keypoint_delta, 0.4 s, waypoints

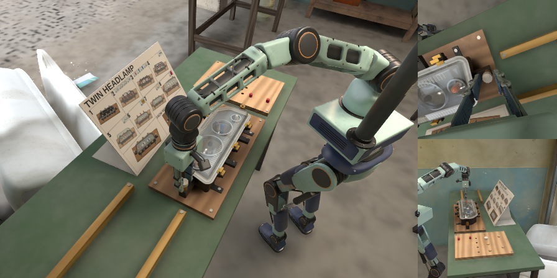R -32 687 446, 0 100 1, -54 1 -84, 36. Base. Camera 765, 5 74 67, 100 -6 0

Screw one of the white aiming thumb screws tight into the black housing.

R500500501457500506541500491 B500500500
